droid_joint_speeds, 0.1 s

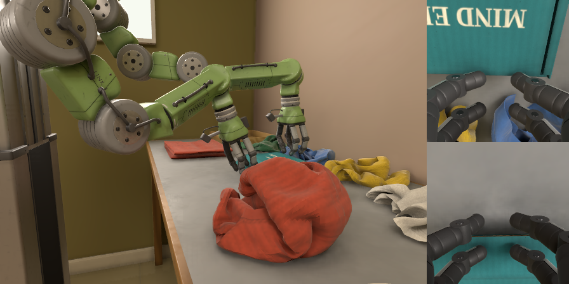R joints -34 -18 39 94 128 120 79, 445 -12 59, 35 1 -94, -2 100 0, 24, tips 18 -20 146, 18 20 146, -18 20 147, -18 -20 147. L joints -15 32 40 23 32 -108 -39, 654 54 82, 11 1 -99, -3 100 1, 23, tips 18 20 146, 18 -20 146, -18 -20 147, -18 20 147. Torso joints 767. Base. Camera 148 -660 241, 30 94 -16, 95 -30 0

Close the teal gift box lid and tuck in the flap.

[-0.01, 0.01, -0.17, -0.01, 0.14, -0.25, 0.18, 0.81, 0.000, 0.000, 0.000, 0.000, 0.000, 0.000, 0.000, 0.000, 0.000, 0.000, 0.000, 0.000, 0.00, 0.00, 0.00, 0.00, 0.00, 0.00, 0.00, 0.81, 0.000, 0.000, 0.000, 0.000, 0.000, 0.000, 0.000, 0.000, 0.000, 0.000, 0.000, 0.000, -0.001, 0.000, 0.000, 0.00]
